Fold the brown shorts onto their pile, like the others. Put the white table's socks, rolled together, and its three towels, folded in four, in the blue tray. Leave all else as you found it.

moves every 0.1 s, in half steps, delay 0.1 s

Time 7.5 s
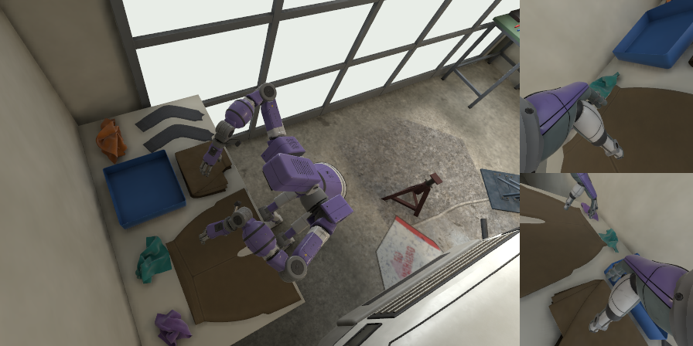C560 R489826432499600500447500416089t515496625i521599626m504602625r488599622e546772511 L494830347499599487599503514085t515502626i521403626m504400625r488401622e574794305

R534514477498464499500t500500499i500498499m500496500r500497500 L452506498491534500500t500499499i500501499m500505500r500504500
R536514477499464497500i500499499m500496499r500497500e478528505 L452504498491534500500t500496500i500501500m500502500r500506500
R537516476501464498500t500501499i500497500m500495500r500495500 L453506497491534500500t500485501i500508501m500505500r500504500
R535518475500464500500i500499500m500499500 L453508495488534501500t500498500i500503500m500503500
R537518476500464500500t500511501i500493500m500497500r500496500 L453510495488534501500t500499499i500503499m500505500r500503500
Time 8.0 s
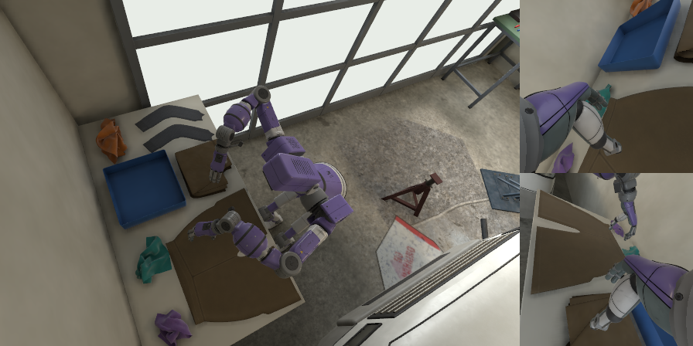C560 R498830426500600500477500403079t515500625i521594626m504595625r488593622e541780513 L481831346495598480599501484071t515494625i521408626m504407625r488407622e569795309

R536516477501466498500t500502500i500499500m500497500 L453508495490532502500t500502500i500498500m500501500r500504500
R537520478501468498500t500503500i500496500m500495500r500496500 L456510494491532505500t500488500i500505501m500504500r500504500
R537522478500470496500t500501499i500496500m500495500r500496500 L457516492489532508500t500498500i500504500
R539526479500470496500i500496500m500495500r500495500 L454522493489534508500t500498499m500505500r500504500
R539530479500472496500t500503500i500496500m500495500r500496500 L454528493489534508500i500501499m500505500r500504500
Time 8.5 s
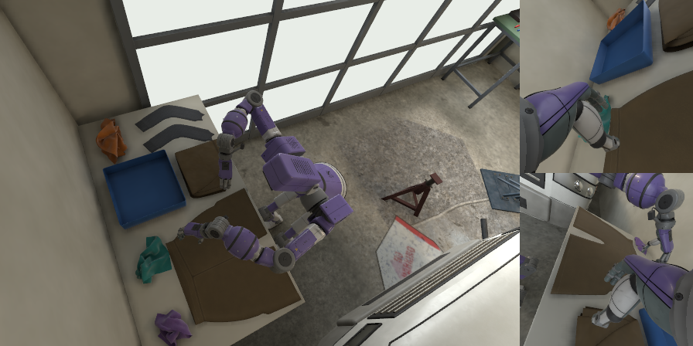C560 R508835420501600501506500400067t515506624i521587626m504589625r488588622e533789512 L469834344485595473590501455063t515491625i521412626m504412625r488412622e564799314

R541534480500472496500t500505500i500496500m500495500r500495500 L455532491491534509500t500497500i500504500m500505500r500505500
R541534480503470495500t500505500i500496500m500495500 L456536489490534511500t500496500i500505500m500504500r500504500
R541536480503470495500t500504500i500496500m500495500r500495500 L456540489488534510500t500495500i500505500m500505500r500505500
R543542481500470496500t500504500i500495500m500495500 L454546489489534508500t500496500i500505500m500504500
R544542484500472496500t500504500i500495500m500495500r500495500 L455544487489532508500t500496500i500505500m500505500r500505500
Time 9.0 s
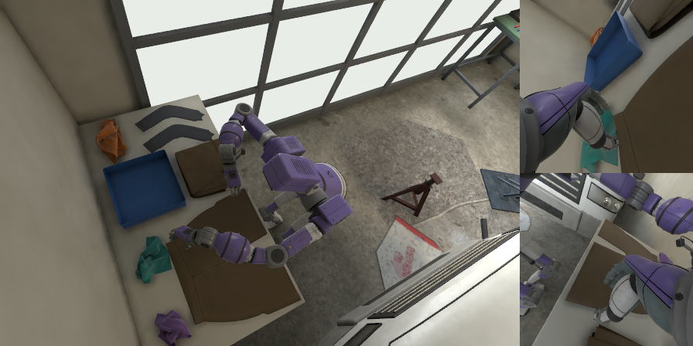C560 R518844415505600502532501405054t515512624i521581626m504581625r488580622e522808507 L457843341470591472571502430053t515487624i521418625m504420625r488419622e559806320

R546542485502472496500t500504500i500495500m500496500 L457546488489532508500t500496500i500505500m500504500
R538538486502474496500t500504500m500497500r500497500 L462542490489530508500t500496500m500502500r500503500
R527526491501482498500t500505500i500496500 L473532491493520505500t501486498i500508499m500504499
R516514495501490498500t501513498i500492498m500496499 L486516493496510504500t500499500i500502500m500501500
R508506497t500501500i500500499m500499500 L495506497t500494499i500505499m500503499
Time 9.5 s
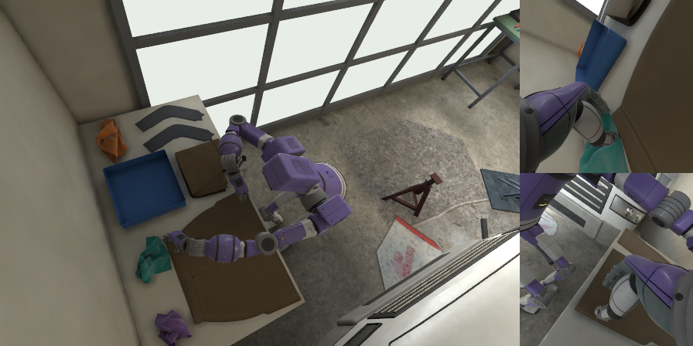C560 R528853412507600505552500415037t515521624i521572625m504575625r488576622e517825499 L447853339458587474553500415034t516476623i521427625m504426625r488424622e550811336

Ri500503500 L498500499499502502500t499506501i500497500m500499500
hold
Rm500501500 L500500500i500497501
hold
R499506502498500499500 L501506498502500501500e504500491
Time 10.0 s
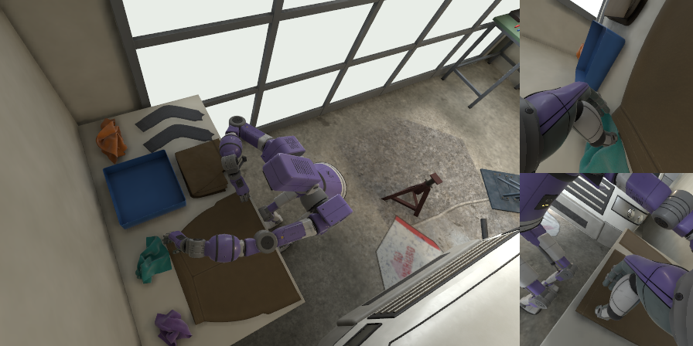C560 R528853412507600505552500415041t515519624i521575625m504575625r488576622e517825499 L447854339457587474552500414041t515481624i521425625m504425625r488424622e550811337

R499518502 L504518502504500502500e512508475
R498526504496502498500 L508526502507500504500e520520465
R498528504496502498500 L509528504509500504500
R498520504 L507520504
R500510500
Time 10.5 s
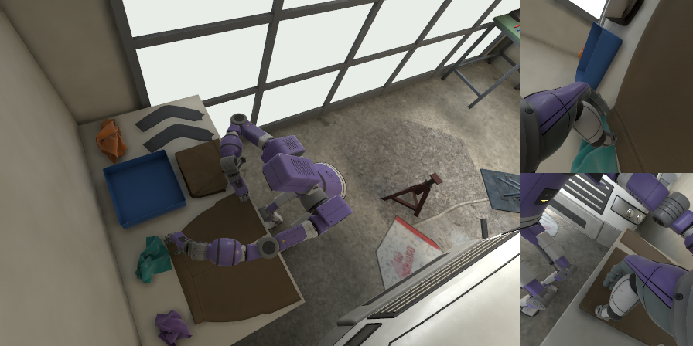C560 R528859412508600502551498414041t515519624i521575625m504575625r488576622e519824502 L448858339455586478552506415041t515481624i521425626m504425625r488424622e553815331

hold
L501500498
R500500500
hold
R500502500498500499500 L500502500
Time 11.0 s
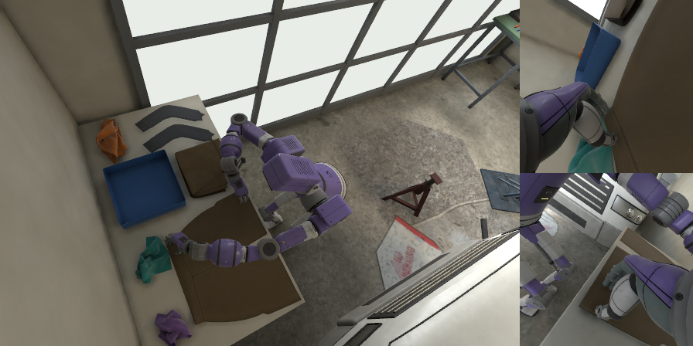C560 R528859412508600502551498414041t515519624i521575625m504575625r488576622e519824502 L448859340455587479552506415041t515481624i521425626m504425625r488424622e553816330

R500504500 L498504499
R500504500 L496506498
R500504500 L496506500
R500506500 L496506500
R502506501 L497506501
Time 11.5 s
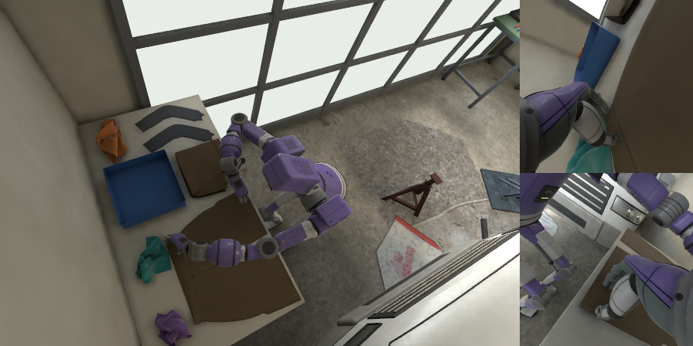C560 R528860412509600502551497414041t515519624i521575625m504575625r488576622e520824502 L448860339455587479552506415041t515481624i521425626m504425625r488424622e553816331

R502506501 L498506499
R500506500 L497506496
R500506500
R500506500 L498506499
R500506500
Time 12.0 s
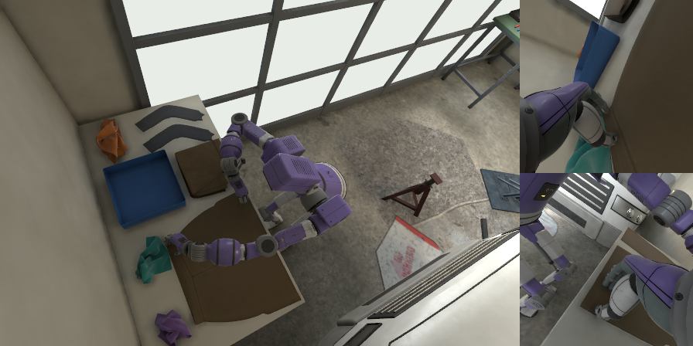C560 R528861412509600502551497414041t515519624i521575625m504575625r488576622e520824502 L447861339455587479552506415041t515481624i521425626m504425625r488424622e552816333

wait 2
Rt500502500i500498500m500498500r500498500 Lt500498500i500502500m500502501r500502500
Rt501510499i500496500r500495500 L499506497t501492499i500505499m500501500r500506500
R501506498t502520496i500490498m500495499r500495500 L500506496t501483497i500510498m500504499r500506500
R502504496t503531490i500483496m500491498r500496500 Lt503472493i500515497m500507498r500505500
Rt503529488i500482495m500489497r500496500 L499506497t503469489i500518495m500509497r500503500
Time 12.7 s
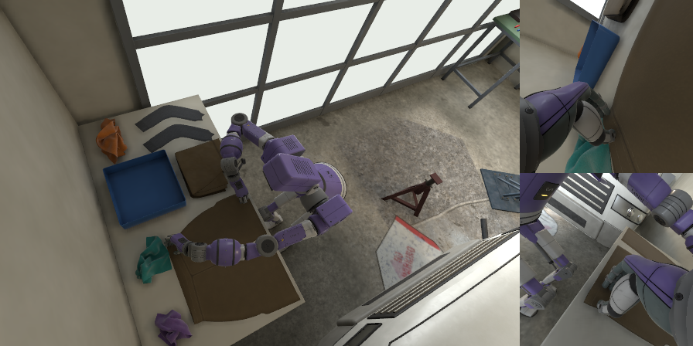C560 R529862412509600501551497414022t516533622i521568624m504572624r488571622e520824502 L447861339455586479552506415026t515471623i521432624m504428624r488430622e552816333

R501504498t502517494m500491499r500495500 L500506496i500515496m500509498r500505500
R501504498t500504500i499494499r500494500 L502506496500500500500t501493498i500508498m500506500r500506500
R502504496t499498502i499496500r500494500 L503506495t500499501i499505499m500502501
Rt499496503i500497500m500498501r500495500 L501508494t500501502i499505500r500504500
R501504498t499494503i500498500m500499501r500495500 Lt500503502i500504500r500504500
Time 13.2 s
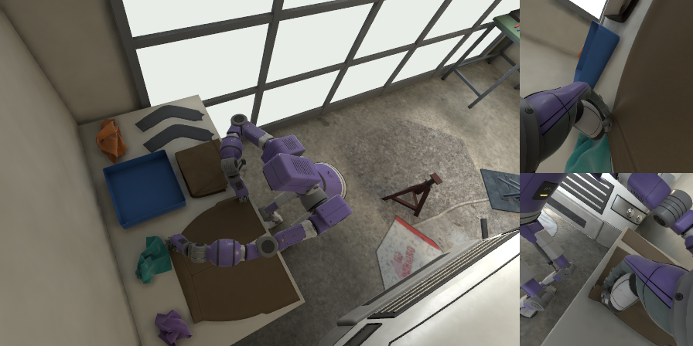C560 R529862411509600501551497414000t516545619i520560623m504562623r488563622e520825502 L447861338454586479552507415003t516456619i521439623m504437624r488437622e552817333

R501504498t500495503i500500501 L500508496t500504502i500503500m500501501
R501506498t500495502i500501501m500501501r500497500 L501508494t500504502i500502500r500503500
R501506498t500498501i500501501m500501501r500497500 L502508492t500501501
R499506497t500504499i500499500m500499501 Lt501494498i500506498m500503499
R500506496t501507497i500497499m500498500 L502510492t501490497i500508498m500504499r500501500
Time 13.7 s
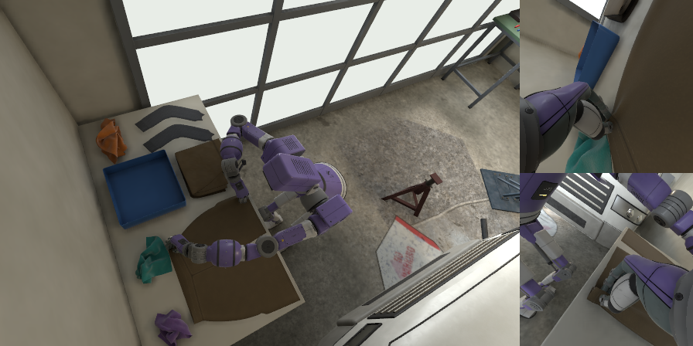C560 R529862411509600501552497414004t516540622i520557624m504560623r488559622e519826501 L447861338454586479552507415006t515460622i520440624m504438625r488442622e552817333

Rt502516493i500492497m500496499r500498499 Lt502486494i500511496m500505498r500501500
R501504498t503521490i500489495m500495498 L502508492t502482491i500514495m500506498r500502500
R501504498t503524488i499487495m500494498r500499500 Lt503477488i500518493m500507497
R502506496t503524488i499486495r500499500 L502510492t503476488
R502506496t503525487i499485494m500494498r500498500 L504510493t503476487i498519492m500508497r500501500
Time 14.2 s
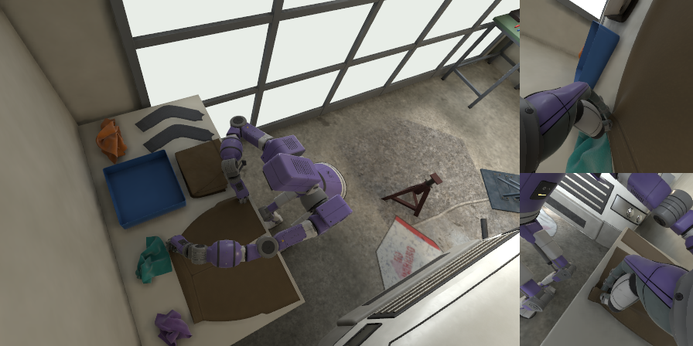C560 R530862410509600501551497414000t516543621i520557623m504557623r488557621e519828500 L448861337454586479552507415000t517456621i522442625m504441624r488444622e552816332

R502506496i500484494m501493498 L504512493t503475487r500501500
R502504496t504526487r500498500 L502510492i499520492m501508497r500502500
Rt504526486i500483493
R501506498t504527486i499482493m500492497r500498500 L501508494t505475487i502521492m501508497
Rr500498500 L502510496i500522491r500501500
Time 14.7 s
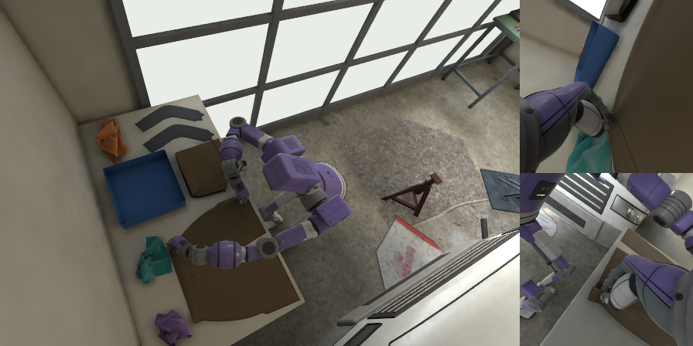C560 R530862409509600501551497414000t515544621i520557624m505556624r488555622e518828499 L448861336454586479552507415000t516455621i520441625m504443624r488446622e553817332

Ri501482492 Lm500508497
Rt505528485i502482492r500498500 Lt503474486r500501500
Ri500481492m501492497 Lr500501500
R500506500t504528485 Li500522491m500508497
hold
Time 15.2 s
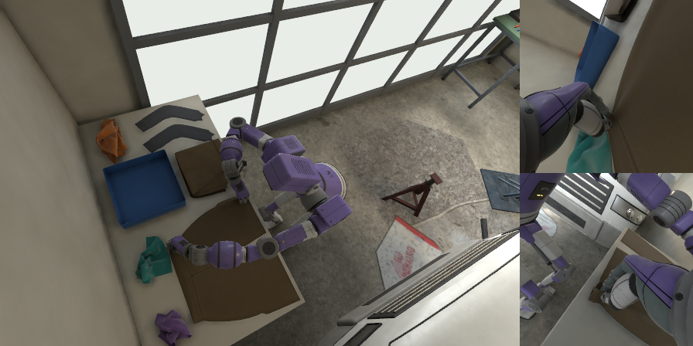C560 R530861409509600501551497414000t515544622i520556625m504555624r487553622e518829499 L448861336454586479552507415000t515455622i518441625m504444624r488447622e553817331

Rm500492496 Li502523490r500501500
Rm500491496r500498500 Lt506473485m501508496
Ri499481491
Li501524490
Rt505529484 Lr500501500
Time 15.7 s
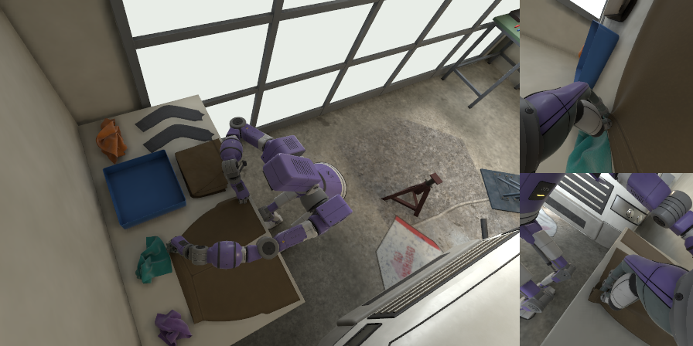C560 R530861409509600501551497414000t515544622i523555625m504555624r487552622e518829499 L448861336454586479552507415000t515455622i519441625m504449622r488448622e553817331

hold
hold
R503492495 L504504497t504473485
R504474488503500499500 L505494494
R508456479 L507482490
R511444474502498501500t504527485 L507470490r500501500
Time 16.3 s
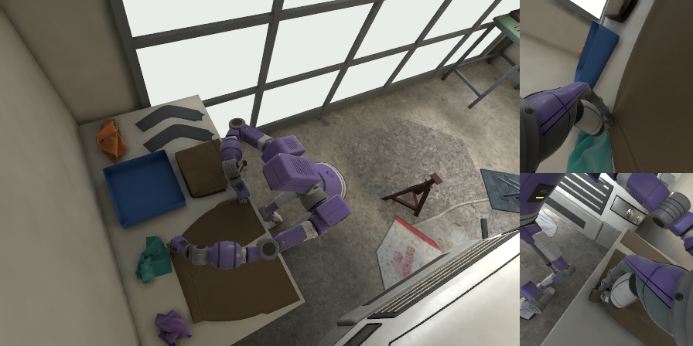C560 R530859408509600502551497414000t516545622i524555625m504554624r487551622e517830497 L448860336454586479552507415000t516454622i521441626m504451621r488449622e553817330

R512442470 L508466488i498525489
R513444469 L506466487
R515446465m501491496 L507470486m500502499
R517446461501500498500 L508472488
R518450460 L509474487
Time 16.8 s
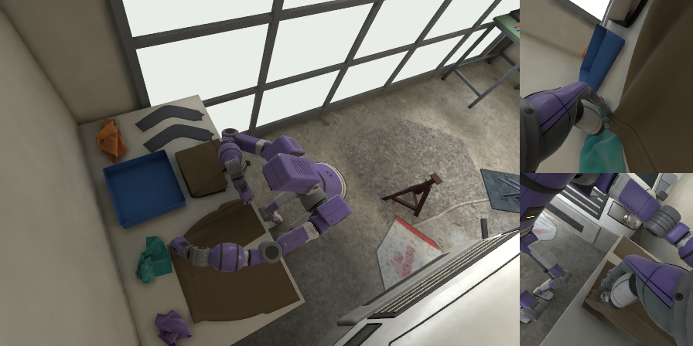C560 R533845400508600503552498415000t515546622i524555625m504554624r487551622e507834481 L450853333455586479552506415000t516453621i523441626m504451621r488450622e555813326

R518452460 L508474484
R520454459 L507476486
R521454457r500499500 L507476486
R522456455 L508478484
R523458453 L508478484
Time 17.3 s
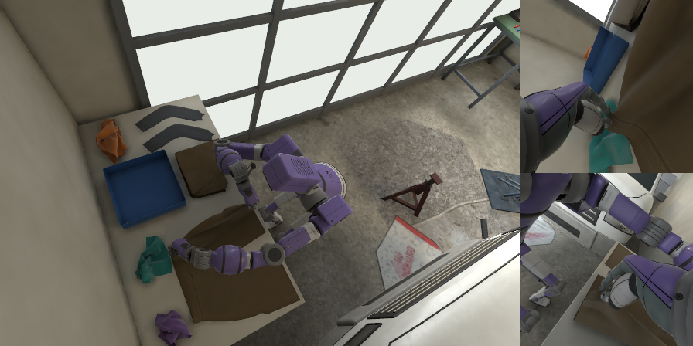C560 R538832390509600504552499415000t516546622i524555625m504554624r487551622e498830461 L452846329455587479552506415000t516453621i524441626m504451621r488450622e557810323

R524462452 L508480484
R522464451 L507482481
R526464448 L507484481
R524468452 L508486484
R519476461 L506490487
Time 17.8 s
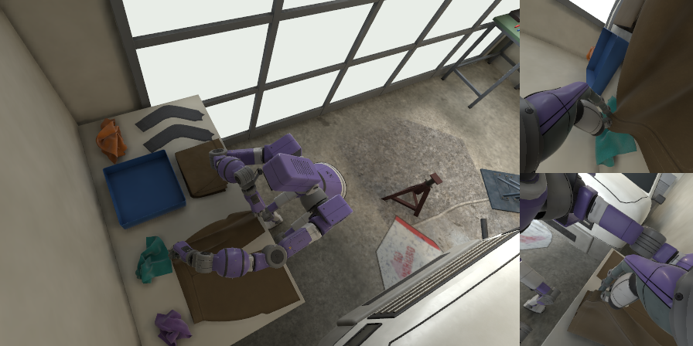C560 R545821376509600504552499415000t516546622i524555625m504554624r487550622e495820438 L455841324455586479552506415000t516453621i524441626m504451621r488450622e559808320

R513484473 L504494491
R506494487 L501496494
R502498496
L500500500
hold
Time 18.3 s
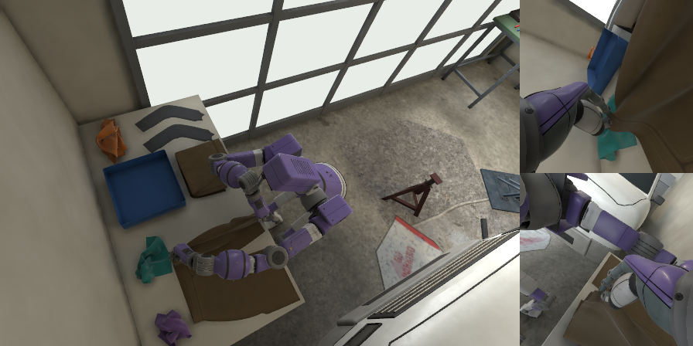C560 R548818371509600504552498415000t516546622i524555625m504554624r487550622e495818434 L455839322455587479552506415000t516453621i524441626m504451621r488450622e559807319

hold
hold
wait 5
B500501500
B501505500
B501511500
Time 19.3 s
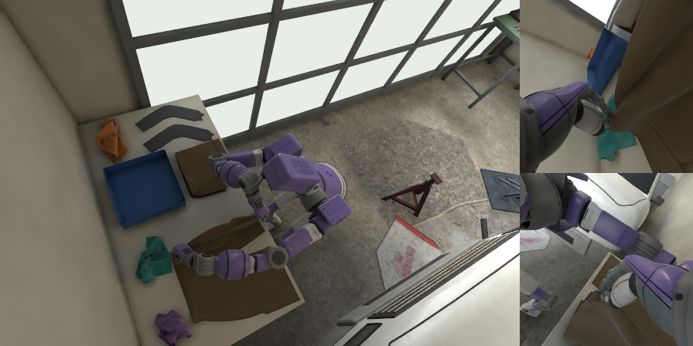C560 R548818371509600503552498415000t516546622i524555625m504554624r487550622e495818434 L456839322455587479552506415000t516453621i524441626m504451621r488450622e559807319

R502500496 B502517500
B502523500
B503528500
B503532500
B504535501
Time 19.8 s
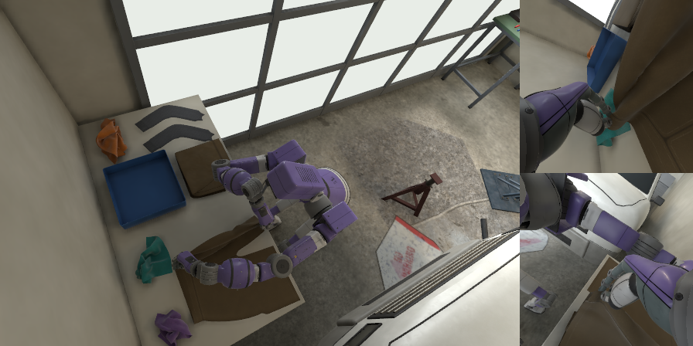C560 R553818359509600503552498415000t516546622i524555625m504554624r487550622e501818422 L461839311455586479552506415000t516453621i524441626m504451621r488450622e565807307

B504536501
B504536500
B504535500
B504534500
B503532500
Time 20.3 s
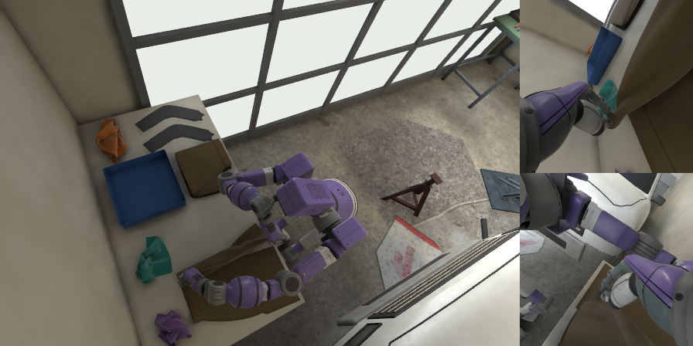C560 R561818344509600503552498415000t516546622i524555625m504554624r487550622e507818408 L469839295455586479552506415000t516453621i524441626m504451621r488450622e572807294

B503529500
B502524501
B502518501
B501512500
B501506499
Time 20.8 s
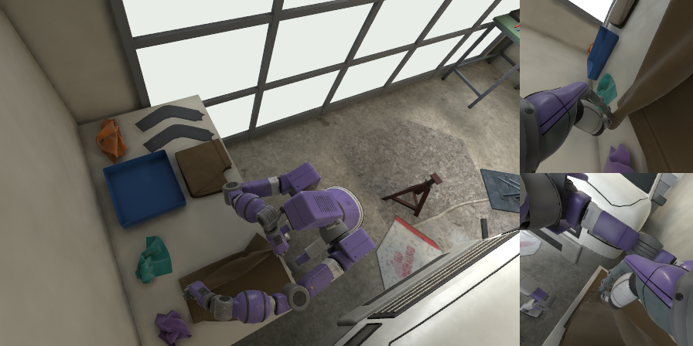C560 R567818332509600504553498415000t516546622i524555625m504554624r487550622e514818395 L475839283455586479552506415000t516453621i524441626m504451621r488450622e578807281

hold
hold
hold
hold
hold
hold
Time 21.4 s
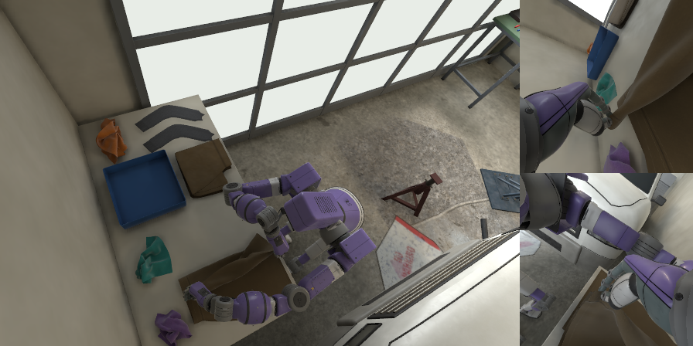C560 R567818331509600503552498415000t516546622i524555625m504554624r487550622e514818394 L475839283455586479552506415000t516453621i524441626m504451621r488450622e579807280

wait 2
L499500502
L497500505 B500502500
L495500511 B501505500
L493500514 B501508500
L492500516 B501511500
L489500522 B501512500
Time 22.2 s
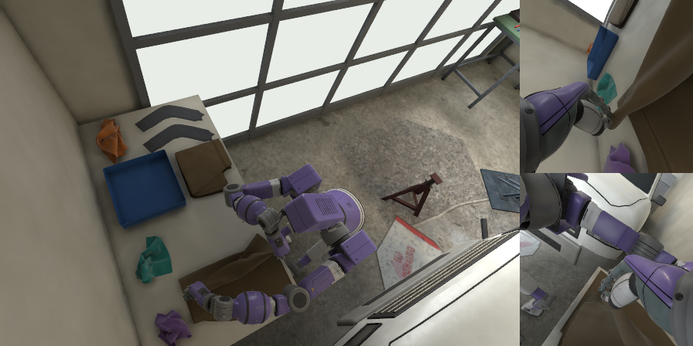C560 R568818329509600503552498415000t515546622i524555625m504554624r487550622e515818393 L475839283455587479552506415000t516453621i524441626m504451621r488450622e579807279

L488498523 B501514500
L488500525 B502515500
L486500529 B502516500
L487500527 B502515500
L486500529 B501515500
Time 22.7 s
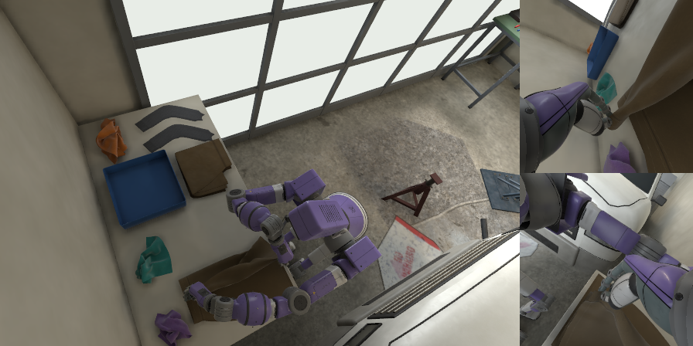C560 R572818322509600503552498415000t515546622i524555625m504554624r487550622e518818386 L475839283455587479552506415000t516453621i524441626m504451621r488450622e579807277

L486500529 B502515500
L487500527 B502515500
L489500522 B502513500
L490500520 B501511500
L491498518 B501509500
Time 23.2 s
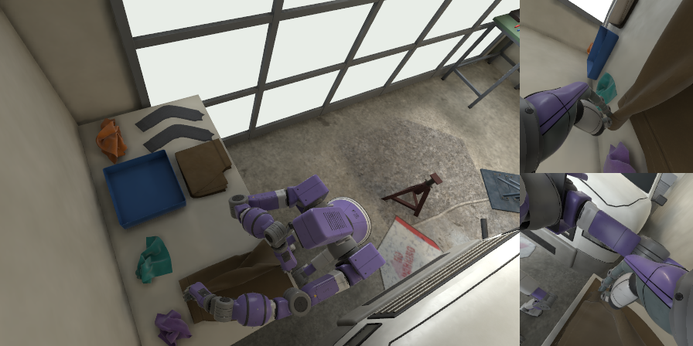C560 R575818316509600503552498415000t515546622i524555625m504554624r487550622e522818379 L475839282455587479552506415000t516453621i524441626m504451621r488450622e579806276

L493500514 B500507500
L496500507 B500505500
L498500504
hold
hold
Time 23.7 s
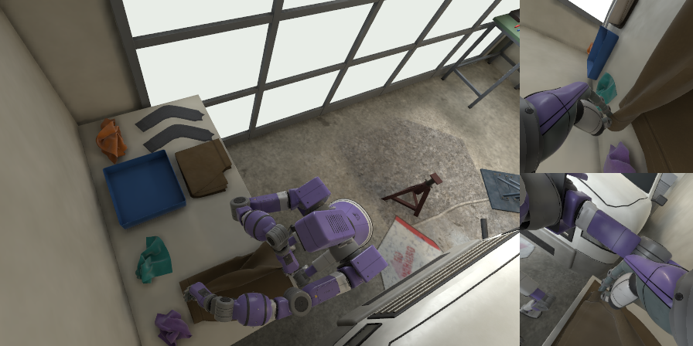C560 R576818313509600503552498415000t515546622i524555625m504554624r487550622e523818376 L475839282455587479552506415000t516453621i524441626m504451621r488450622e580805276

hold
hold
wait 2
R504508493 L503504495
R509518482 L505508489
R513526473 L508514484
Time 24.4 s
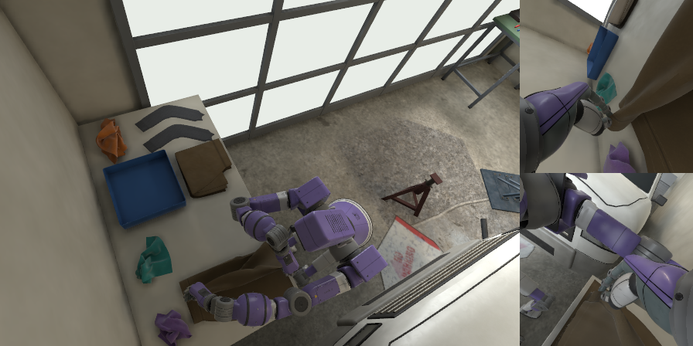C560 R577819312509600503552498415000t515546622i524555625m504554624r487550622e523819376 L475840282455586479552506415000t516453621i524441626m504451621r488450622e580806276

R515532470 L509516482
R515534470 L510518480
R515536470 L510516480
R514538471497500501500 L510518480
R514538471 L508518479502500501500
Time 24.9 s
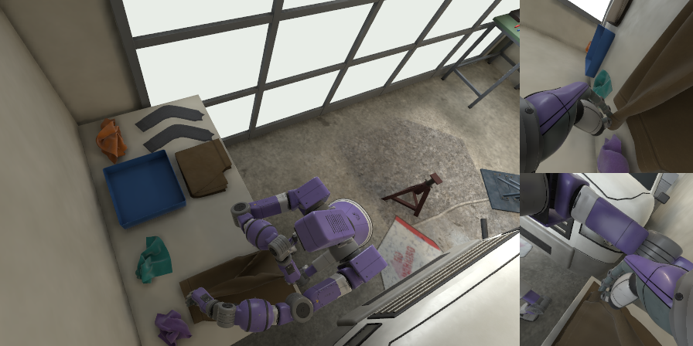C560 R580828305509600504552498415000t515546622i524555625m504554624r487550622e525823371 L478844277455586479552506415000t516453621i524441626m504451621r488450622e582809271

R513540473 L507520481
R513542473502502501500 L507520481502500501500
R512540475507502504500 L508520484505500503500e512510479
R512542475512504508500 L508520484508500506500e515512474
R512544475515504510500 L509520482510500507500
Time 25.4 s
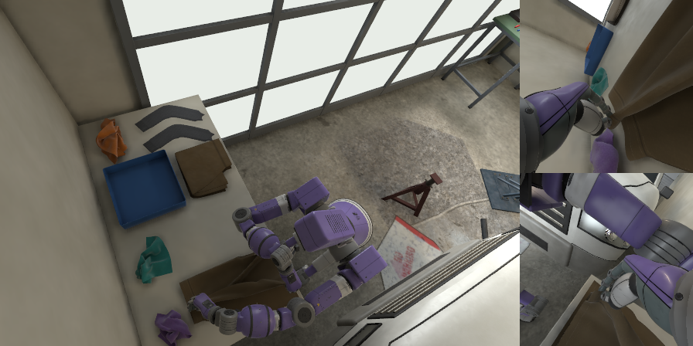C560 R584840297506600508551503414000t516546622i524555625m504554624r487550622e529829364 L480850272452586482552511415000t516453621i524441626m504451621r488450622e586813265

R512544475515504510500 L508520484510500507500
R512544477513502509500t504527485 L507522486511500505500
R511544478513502509500 L508522484511500505500
R511546478513504509500 L507522486511500505500
R510544480513504509500 L505522485508500506500
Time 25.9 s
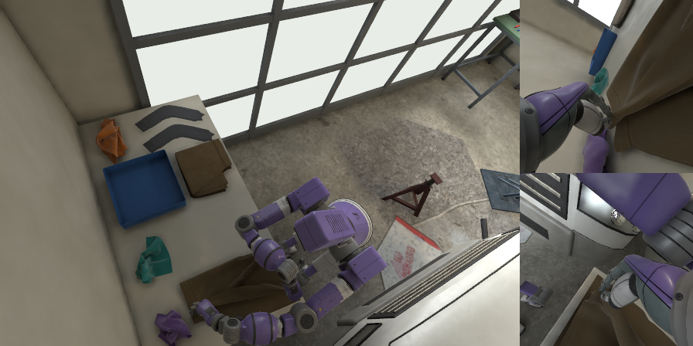C560 R586850292499598520548517414000t516546622i524555625m504554624r487550622e532829357 L482854269448585489551520416000t516453621i524441626m504451621r488450622e589818262

R509536487513502506500 L504518488506500505500
R504524491507502504500 L504512493504500504500
R502512496 L501506498
hold
R500500500
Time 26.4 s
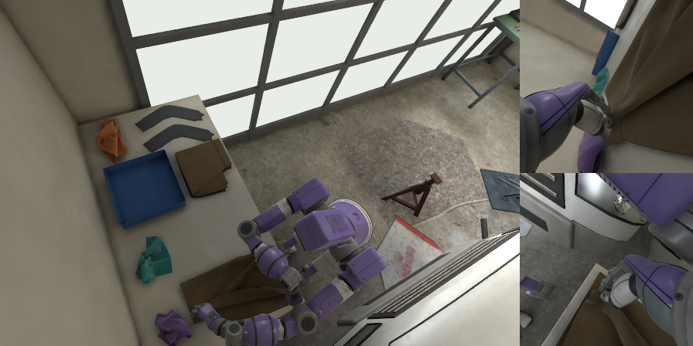C560 R588857290496596527546526415000t516546622i524555625m504554624r487550622e535830352 L482858267445583493550526417000t516453621i524441626m504451621r488450622e590822261

hold
Lt503475486i496525489
Rt503519490i496486494m501493497r500501500 Lt502482491i496520492m500500501r500499500
R500500500498500499500t501503498i497495498m500499499r500506500 L500500500499500497500t501499500i498509497m500495503r499494500
R500500500495500497500t500491502i498502500m500503500r500508500 L501500498497500496500t501510503i500502499m500492504r500492500
R501500498493500496500t500490503i498503501m500504501 L501500498496500496500t501512503
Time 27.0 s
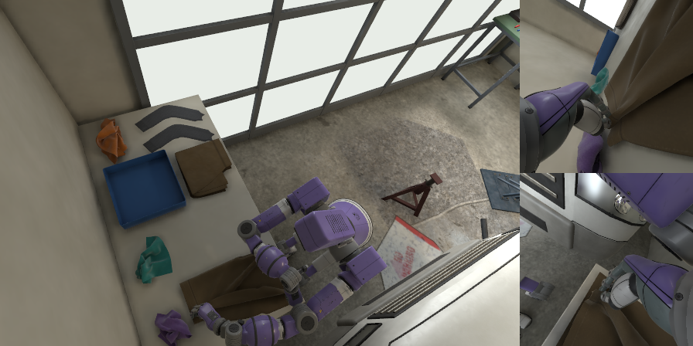C560 R588857290496597526546524415000t515544622i523556625m504555624r487554622e535830352 L482858267446584492550525417000t515454622i521441626m504449623r487446622e590822261

R502502496493500496500t500487503i498505500m500506501r500506500 L501500498495500497500t501514503i500498499m500492502r500494500
R502502496493500496500t500493501m500504501r500503500 L502500496495500497500t500507501i500499499m500496500r500498500
R502502496493500496500t500495500i500504500m500504500r500505500 L503502495496500496500t500505500i500495500m500494500r500495500
R503502495493500496500t500499500i500502500m500502500r500502500 L503502495496500496500t500500499i500498500m500498500r500498500
R504502493491500496500t500497500i500504500m500504500r500504500 L503502495494500495500t500504499i500495500m500495500r500495500
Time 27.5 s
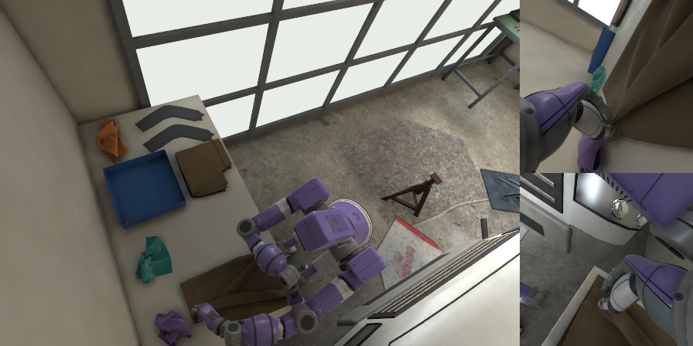C560 R588858289499598519547517413015t515531624i521562625m504562625r487562622e534833354 L483858266449585489551520416015t515469625i521439625m504439625r488438622e590820261

R504502491489500495500t500498500i500502500m500502500 L504502491489500495500t500502500i500498500m500498500r500498500
R506504487484500492500t500496500i500504500m500504500r500504500 L505500489486500493500t500504500i500496500m500496500r500496500
R509506482480500490500t500498500i500502500m500502500r500502500 L507500486485500490500t500503500i500497500m500497500r500497500
R510504480481500488500t500497500i500503500m500503500r500503500 L508502484485500490500t500503500i500496500m500497500r500497500
R511504478483500489500 L508502484487500491500t500503500m500497500r500497500
